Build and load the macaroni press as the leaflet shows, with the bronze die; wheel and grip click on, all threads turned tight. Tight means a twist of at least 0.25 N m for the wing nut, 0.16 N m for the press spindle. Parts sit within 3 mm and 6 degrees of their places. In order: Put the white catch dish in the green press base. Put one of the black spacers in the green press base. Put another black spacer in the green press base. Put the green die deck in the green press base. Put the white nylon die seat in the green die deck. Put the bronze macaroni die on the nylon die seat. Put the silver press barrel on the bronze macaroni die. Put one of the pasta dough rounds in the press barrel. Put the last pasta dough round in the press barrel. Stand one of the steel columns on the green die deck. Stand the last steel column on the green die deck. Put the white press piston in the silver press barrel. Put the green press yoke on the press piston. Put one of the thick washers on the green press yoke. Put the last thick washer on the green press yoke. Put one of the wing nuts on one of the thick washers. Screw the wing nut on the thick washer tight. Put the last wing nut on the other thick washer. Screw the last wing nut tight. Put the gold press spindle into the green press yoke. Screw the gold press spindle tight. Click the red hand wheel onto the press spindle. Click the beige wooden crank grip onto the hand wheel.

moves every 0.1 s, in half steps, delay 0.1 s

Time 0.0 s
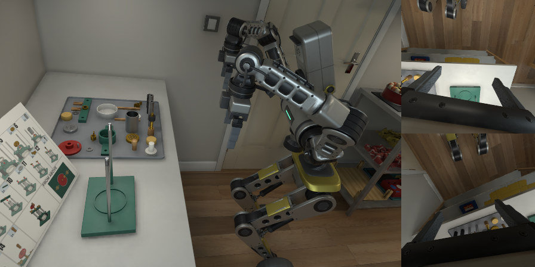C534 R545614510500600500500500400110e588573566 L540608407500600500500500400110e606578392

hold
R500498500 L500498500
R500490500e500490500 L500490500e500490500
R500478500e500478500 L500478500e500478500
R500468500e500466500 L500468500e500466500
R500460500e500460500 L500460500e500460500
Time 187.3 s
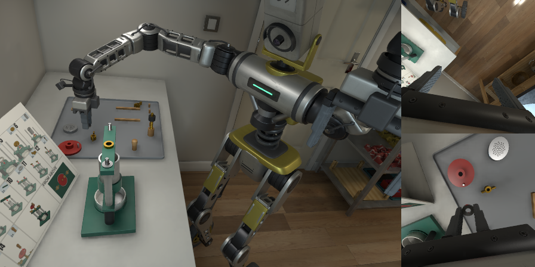C534 R422653456500600500497500600023e465580511 L568557326500600500569500428110e626529360

R500482500e500474497 L500484500e506474497
hold
hold
L500498500
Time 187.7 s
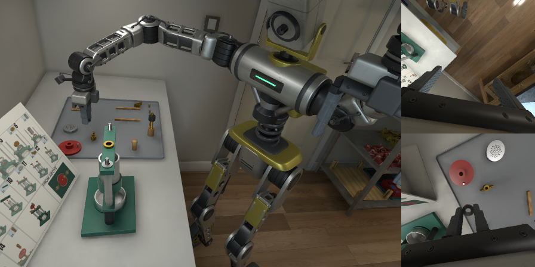C534 R422649456500600500497500600023e465575511 L568553326500600500569500428110e627524360

hold
hold
R500482500
R503462494500494500500
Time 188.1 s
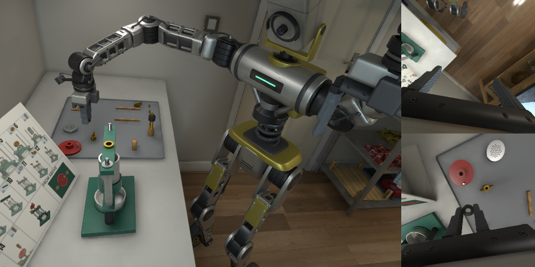C534 R422649456500600500497500600023e465575511 L568553326500600500569500428110e627524360

R517444478500474500500
R532438458500450500500
R545438440500432500500
R552442430501422499500
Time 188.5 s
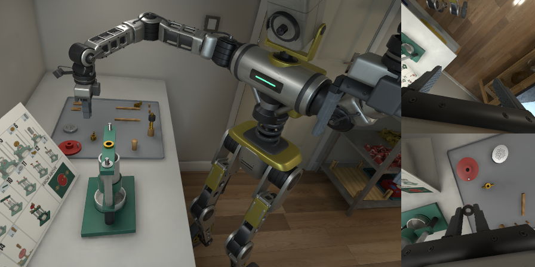C534 R425638452500600500479500598023e466572511 L568553326500600500569500428110e627524360

R557446426501416499500
R557446426499414499500e495472457
R557446426499416499500
R555444428500416500500
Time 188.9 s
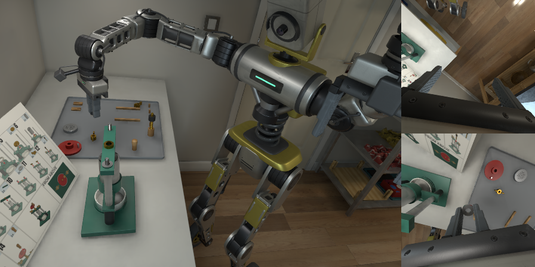C534 R437627436500600500427500568023e464567503 L568553326500600500569500428110e627524360

R555444428500416500500
R555446428500416500500
R552454433499422499500
R544464442499434499500
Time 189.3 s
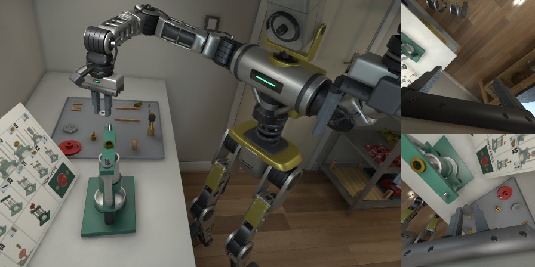C534 R449615421500600500401500513023e464562491 L568553326500600500569500428110e627524360

R528492462500458500500
R513518482500480500500
R504520496500492500500
R500508500
